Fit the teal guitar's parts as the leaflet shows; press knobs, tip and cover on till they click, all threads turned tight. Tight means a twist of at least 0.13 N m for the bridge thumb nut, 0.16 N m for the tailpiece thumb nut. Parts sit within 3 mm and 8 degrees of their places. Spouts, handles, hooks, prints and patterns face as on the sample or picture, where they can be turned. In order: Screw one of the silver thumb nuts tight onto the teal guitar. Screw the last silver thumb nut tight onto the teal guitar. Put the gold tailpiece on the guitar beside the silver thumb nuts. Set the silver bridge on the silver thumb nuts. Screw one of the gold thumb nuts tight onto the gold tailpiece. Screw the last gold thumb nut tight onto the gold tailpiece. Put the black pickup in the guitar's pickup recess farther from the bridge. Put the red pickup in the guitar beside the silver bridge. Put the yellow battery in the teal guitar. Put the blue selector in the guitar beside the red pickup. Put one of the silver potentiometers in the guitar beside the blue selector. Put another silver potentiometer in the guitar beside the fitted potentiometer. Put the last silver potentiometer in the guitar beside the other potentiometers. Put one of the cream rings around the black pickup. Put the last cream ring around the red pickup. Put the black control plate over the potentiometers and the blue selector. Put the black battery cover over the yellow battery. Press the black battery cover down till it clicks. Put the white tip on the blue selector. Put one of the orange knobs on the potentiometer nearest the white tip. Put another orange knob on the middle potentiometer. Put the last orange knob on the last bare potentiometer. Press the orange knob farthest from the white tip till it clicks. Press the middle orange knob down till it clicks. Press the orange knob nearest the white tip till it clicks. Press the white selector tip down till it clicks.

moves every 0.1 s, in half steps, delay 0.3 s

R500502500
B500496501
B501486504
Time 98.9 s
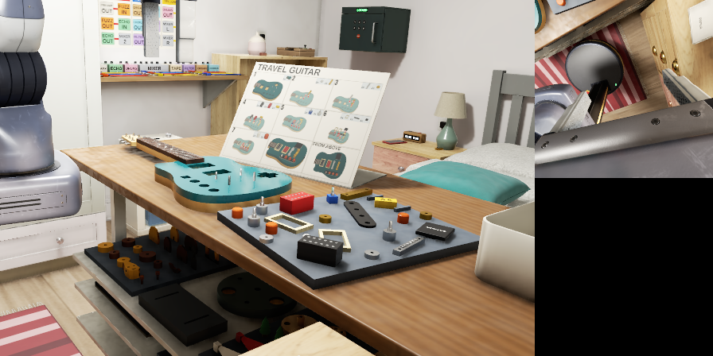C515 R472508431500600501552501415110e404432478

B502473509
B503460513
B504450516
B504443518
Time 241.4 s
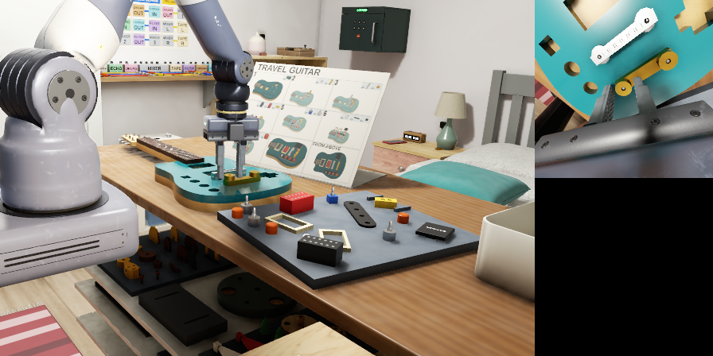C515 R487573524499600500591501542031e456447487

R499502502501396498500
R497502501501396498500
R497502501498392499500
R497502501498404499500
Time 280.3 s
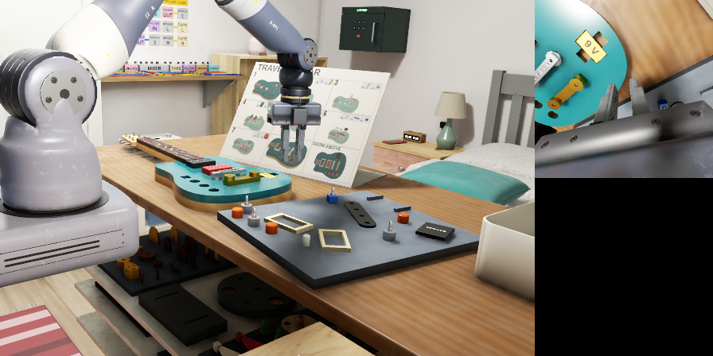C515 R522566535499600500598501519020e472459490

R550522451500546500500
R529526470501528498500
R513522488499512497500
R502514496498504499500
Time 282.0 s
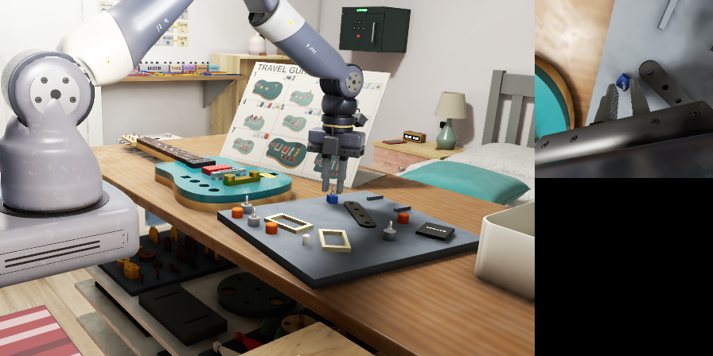C515 R542577517499600500591501459020e485466483

hold
hold
hold
hold
R497494501
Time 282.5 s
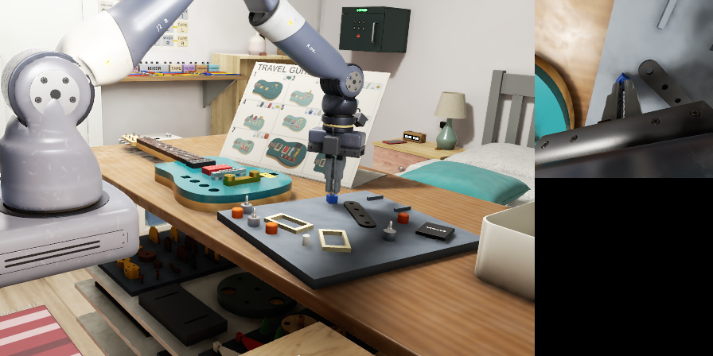C515 R542577517499600500591501459005e485466483

R497482501
R489462503500498500500
R477442506500496500500
R453436512500494500500
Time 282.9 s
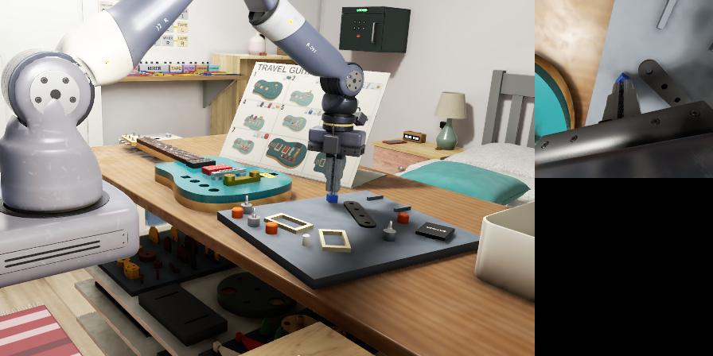C515 R542576517499600500591501459004e485466483

R425450520500490500500
R406470526500486500500
R397486526500484500500
R394496527500482500500
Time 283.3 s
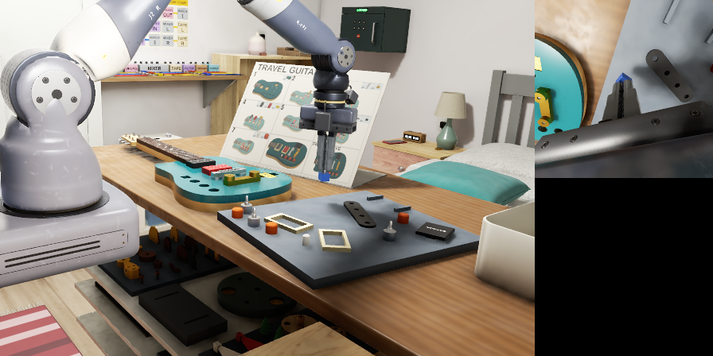C515 R535564519499600500593501463004e479459481

R394500527500484500500
R396502528499484502500
R396502528499484502500
R396502528500484500500
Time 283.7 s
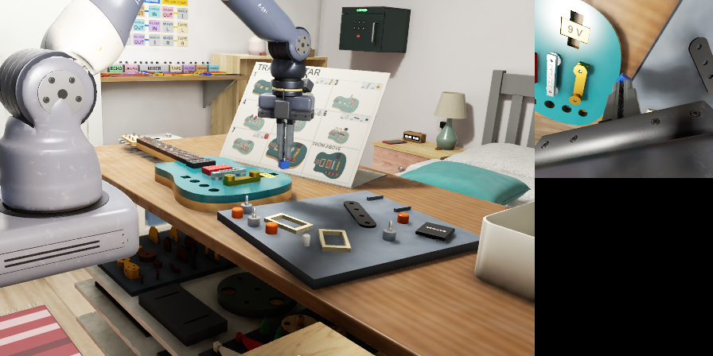C515 R513561524500600500597500475004e466449482

R396502528502484501500
R396502528501484503500
R397504526499484502500
R401510526500484500500
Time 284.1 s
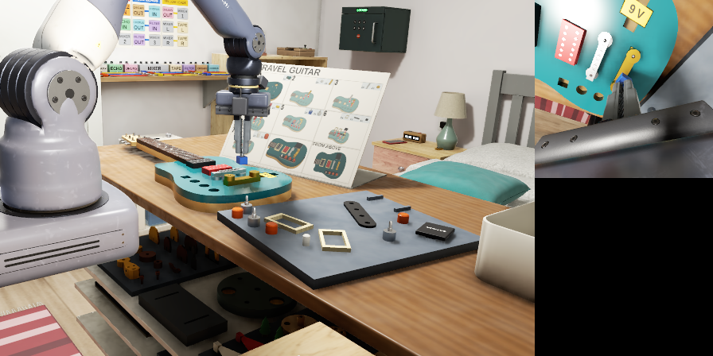C515 R490561530500600500599500487004e454445483

R409518525500486500500
R432524519500490500500
R463526510
R485520503501498503500
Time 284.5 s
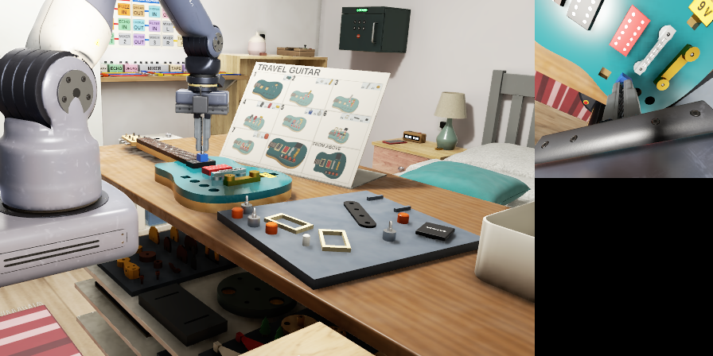C515 R468562535500600500600500499004e444442485

hold
hold
R499502502
hold
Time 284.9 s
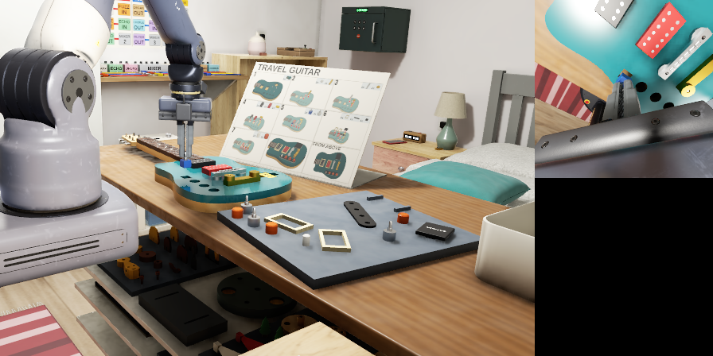C515 R461566537499600500600501502004e441443489

hold
hold
R499504502
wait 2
R499502502
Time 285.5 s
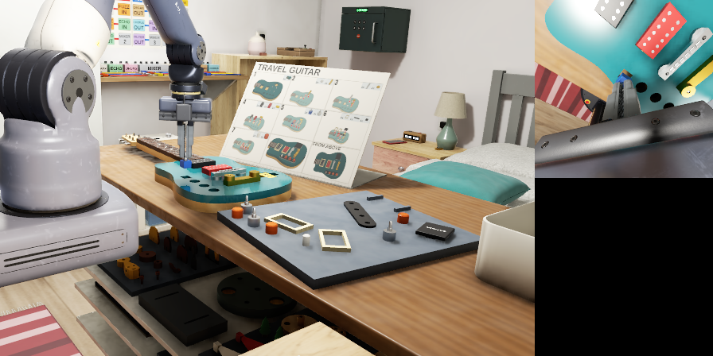C515 R461566537499600500600501502004e441444489

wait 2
R498510499
R499520497
R499524497
R499522497
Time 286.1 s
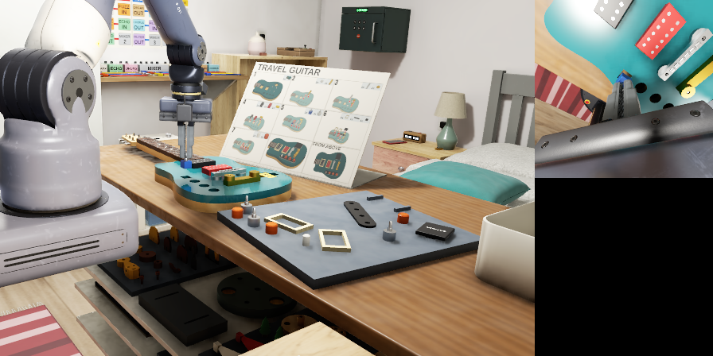C515 R461567537499600500600501502004e441444489

R498516499
R499512502
R499510502
R497508501
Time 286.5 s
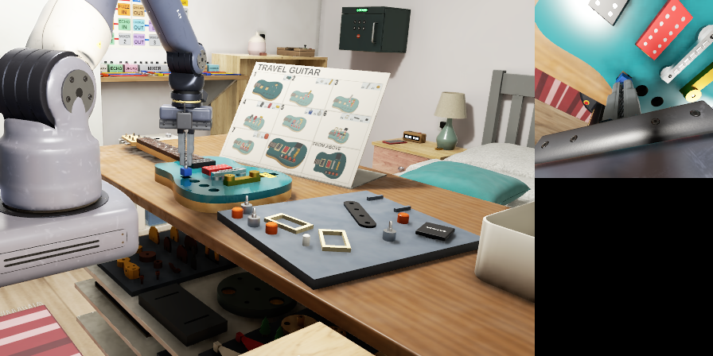C515 R461571536499600500600501502004e442445492

hold
hold
R499502502
hold
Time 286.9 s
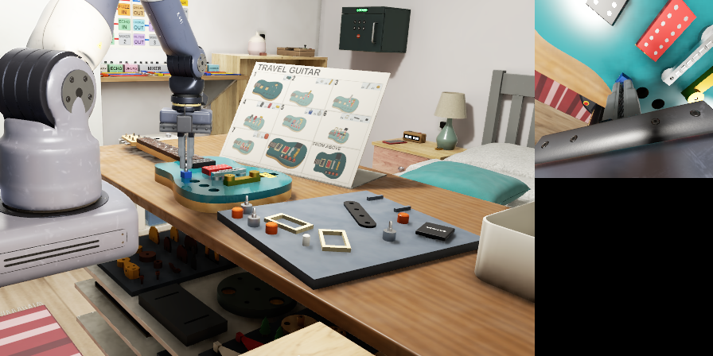C515 R461573536499600500600501502004e443446493

R499504502
R497508501
R497514501
R497518501
R499518502
hold
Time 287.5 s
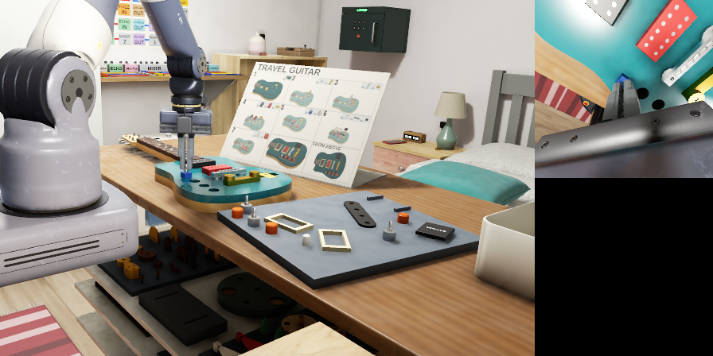C515 R461573536499600500600501502004e443447493

hold
hold
R497502501500502500516
hold
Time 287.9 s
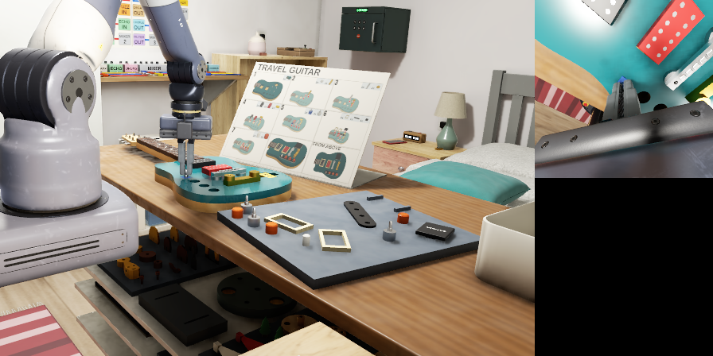C515 R461576536499600500600501502004e444448495

hold
hold
R499496502
R499482502
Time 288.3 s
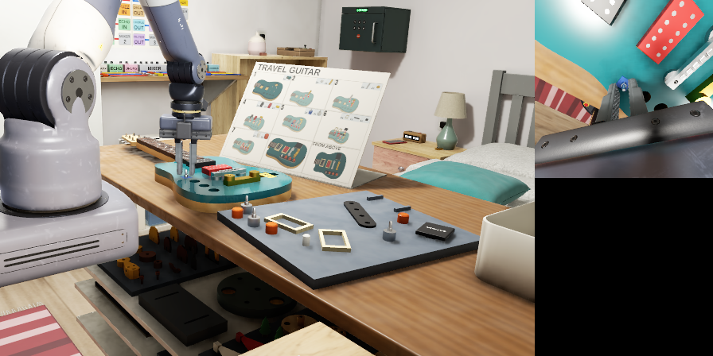C515 R461576536499600500600501501020e444448495

R507468490
R525458468498502499500
R545464447498506499500
R561478430500506500500
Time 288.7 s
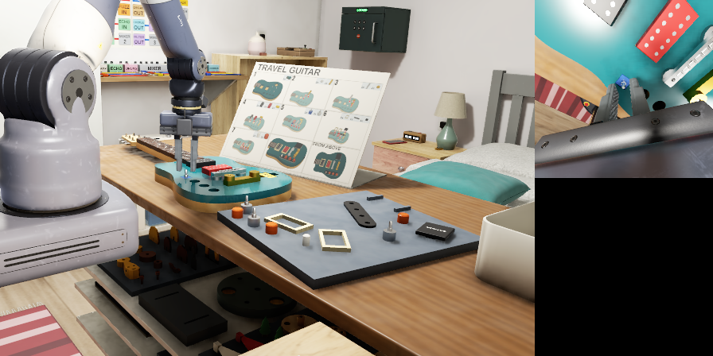C515 R462573536499600500600501501020e443447494

R567492422500508500500
R570498421498508499500
R571502417498508499500
R571506417498508499500
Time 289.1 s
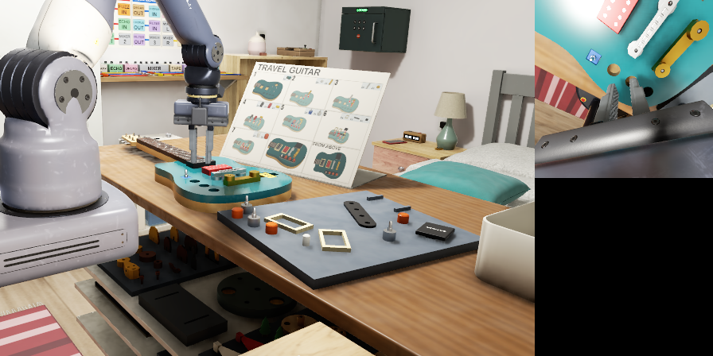C515 R473566523499600500600501498020e445441483

R567512422499508497500
R561518430499506497500
R545526447498504499500
R525530473
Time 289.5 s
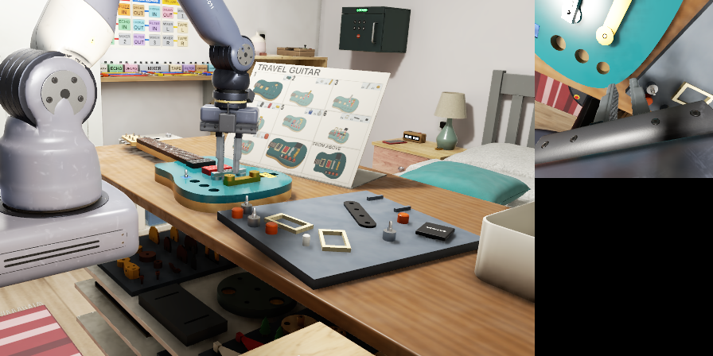C515 R489566505499600500600501491020e452440474

R509522491500502500500
R501512498
hold
hold
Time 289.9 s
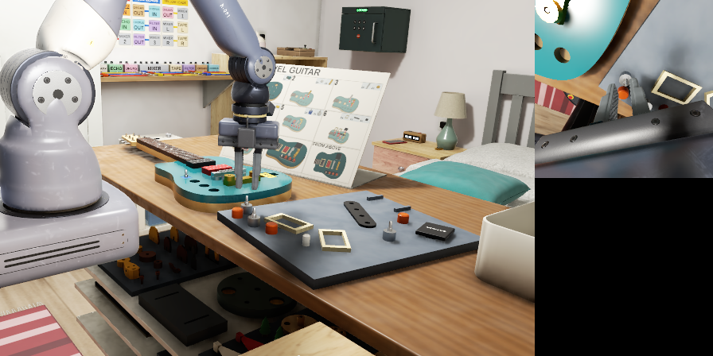C515 R497571495499600500599501489020e460442471

hold
R496510498
R496518495498500499500
R497524496
R498524499
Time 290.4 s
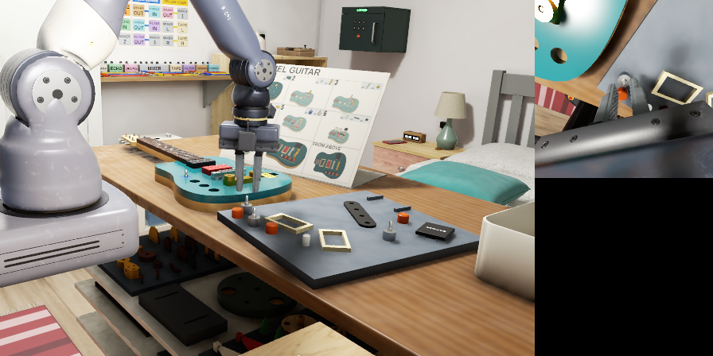C515 R498572495499600500599501488020e461442471

hold
hold
hold
R499502502500500500480
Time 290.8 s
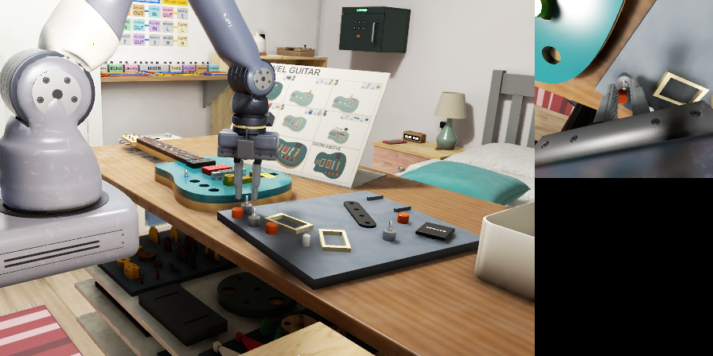C515 R497576494499600500599501488020e463444473

hold
hold
hold
hold
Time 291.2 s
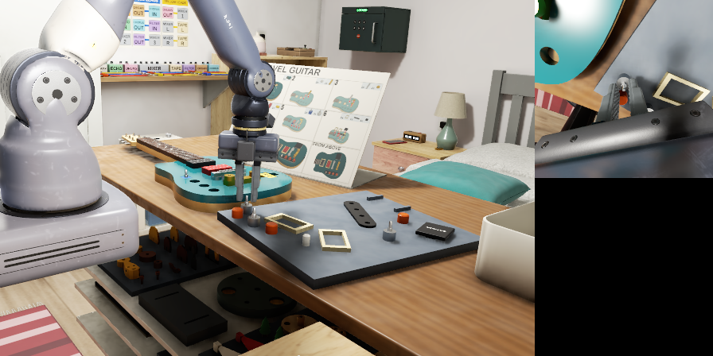C515 R497577494499600500599501488012e464445473

hold
R497496501
R497486501
R492466507
R487444516
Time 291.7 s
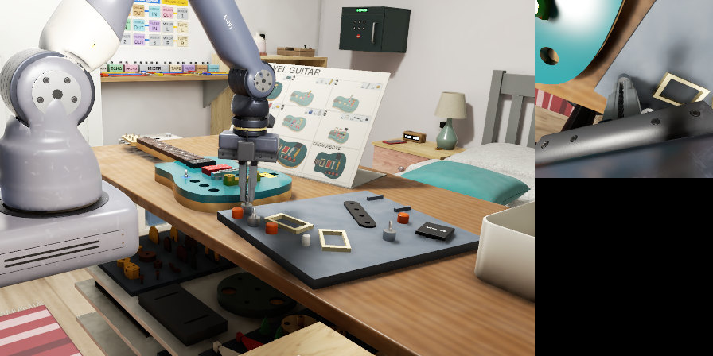C515 R498576494499600500599501488004e464445473

R472440533
R452450554
R439468570
R433484578
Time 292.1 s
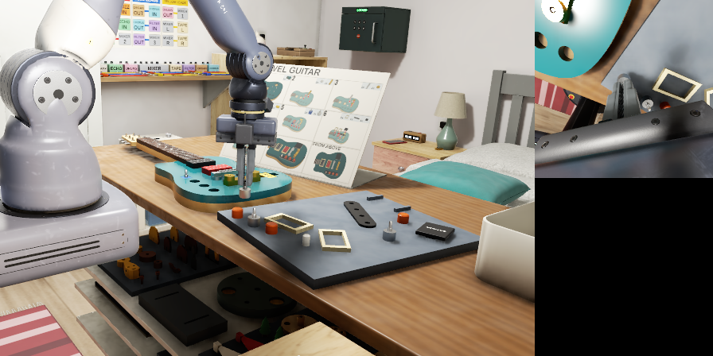C515 R496567496499600500599501488004e458441470

R433498578
R431506577
R435510575
R440516568
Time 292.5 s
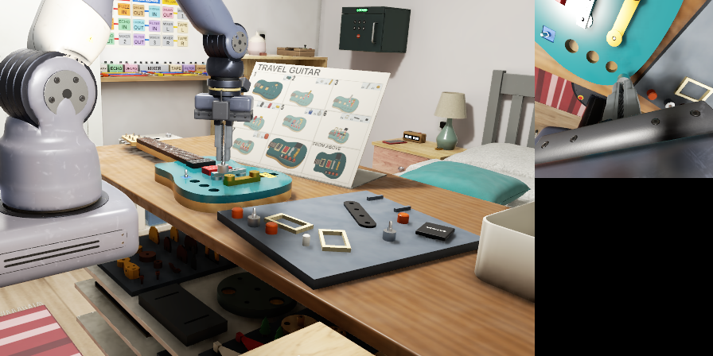C515 R482561511500600499599500488004e448438472

R457520550
R476522530
R491518513
R495510504
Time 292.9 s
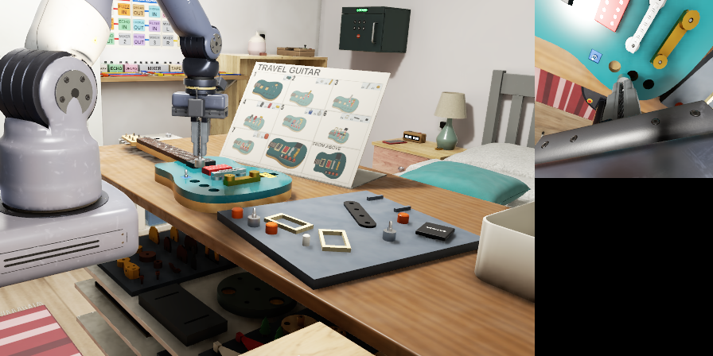C515 R469563526499600499599500488004e443440480

hold
hold
hold
R500514500
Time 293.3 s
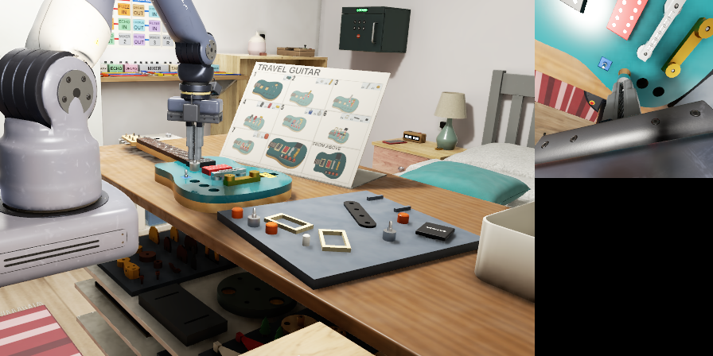C515 R467565529499600499599501488004e443442484

R500524500
R500528500
R499524502
R499518502
R497512501
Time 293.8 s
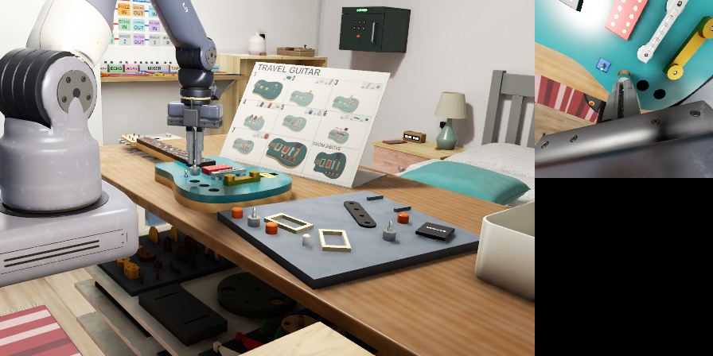C515 R467568528499600499599501488004e444443486

R497510501
R499508502
hold
hold
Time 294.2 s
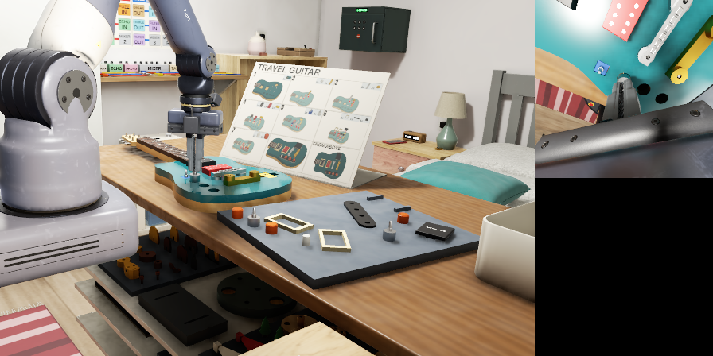C515 R467572528499600499599501488004e446444488

R497502501
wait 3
R497508501
R497514501
R499518502
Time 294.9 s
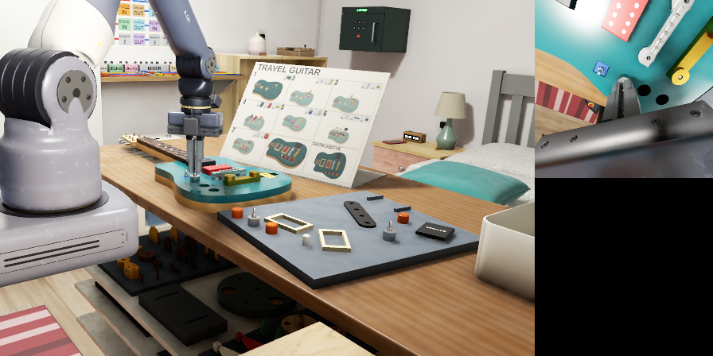C515 R467572528499600499599501488004e446445489

R499516502
R499512502
R497506501
hold
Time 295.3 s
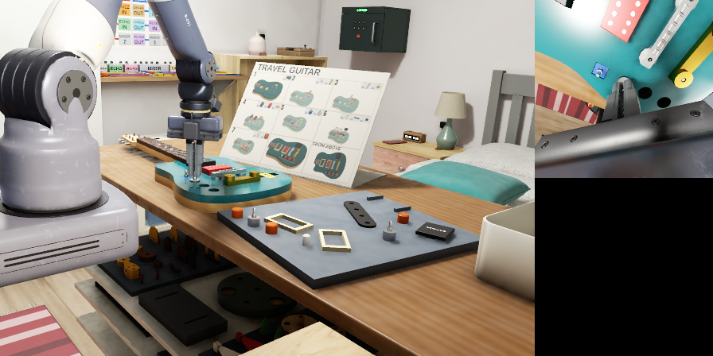C515 R467575528499600499599501488004e447446490

hold
R497504501500500500516
hold
hold
hold
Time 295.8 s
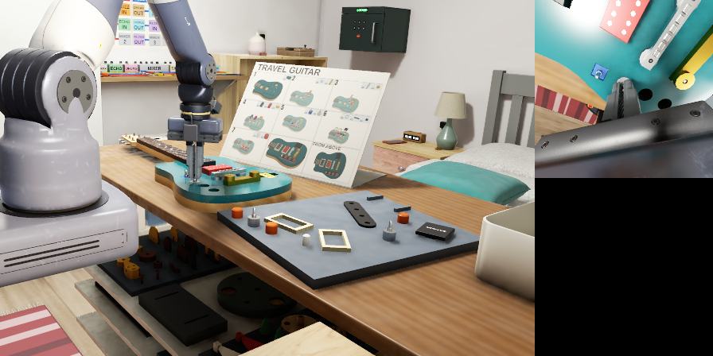C515 R467576528499600499599501488004e447446491

R499494502
R499484502
R505470489
R517460471500502500500
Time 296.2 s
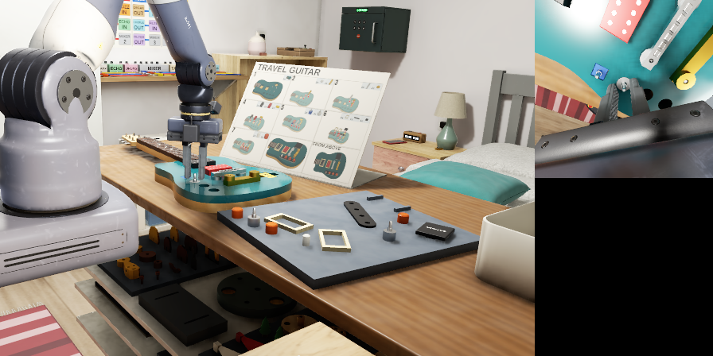C515 R467576528499600499599501488020e447446491

R533462449500504500500
R545476429498504499500
R551490418498504499500
R554498416500504500500
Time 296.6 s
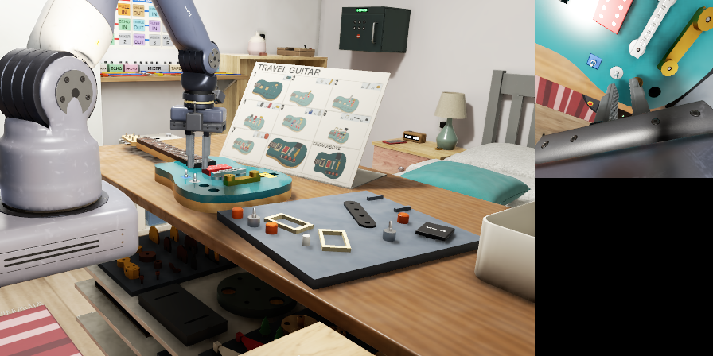C515 R470568524499600500599501487020e446443485

R554500416500504500500
R556502412498506499500
R555504414499506497500
R555506414499504497500
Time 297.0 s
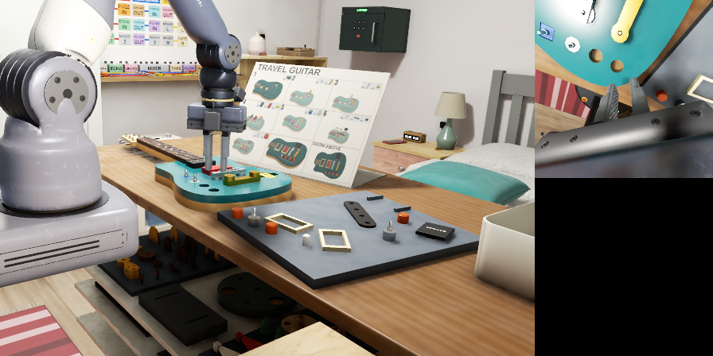C515 R482566506499600500599501484020e449439474

R551512418498504499500
R545520429498504499500
R535526448
R518528473498502499500
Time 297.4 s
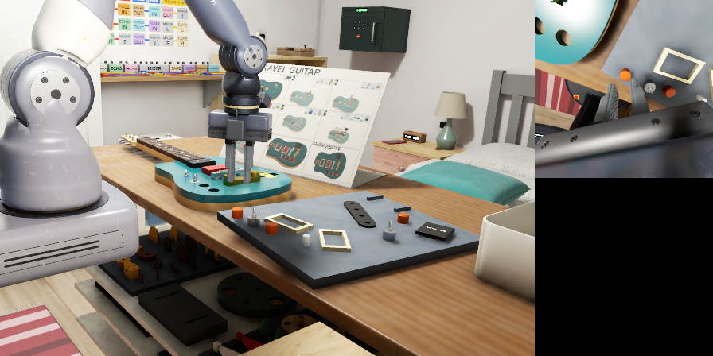C515 R495566487499600500598501480020e454438465

R505522491
hold
hold
hold
